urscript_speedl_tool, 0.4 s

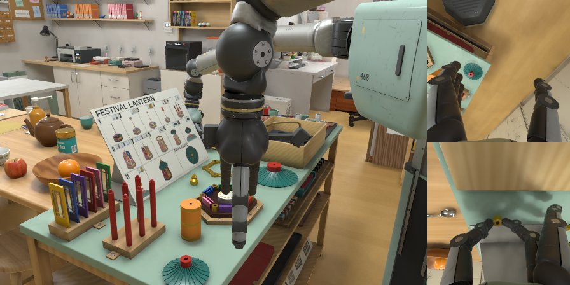R -99 477 1340, -10 97 -23, 91 -1 -41, 13, tips 0 -19 145, 23 90 139, 0 13 147, -23 92 137. L 43 273 473, 1 100 -1, -6 -1 -100, 126, tips 0 76 145, 23 -74 147, 0 -74 147, -23 -74 147. Base. Camera 1310, 0 33 94, 100 -1 0

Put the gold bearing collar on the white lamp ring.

speedl(in_tool([-0.020, 0.060, -0.081, 0.08, 0.01, -0.11]), a=5) # right
rq_move(255) # right
set_thumb([0.000, 0.000, 0.000]) # right
set_index([0.000, 0.000, 0.000]) # right
set_middle([0.000, 0.000, 0.000]) # right
set_ring([0.000, -0.005, 0.005]) # right
speedl(in_tool([0.000, 0.000, 0.000, 0.00, 0.00, 0.00]), a=5) # left
rq_move(0) # left
set_thumb([0.000, 0.000, 0.000]) # left
set_index([0.000, 0.000, 0.000]) # left
set_middle([0.000, 0.000, 0.000]) # left
set_ring([0.000, 0.000, 0.000]) # left
set_base([0.000, 0.000, 0.000])
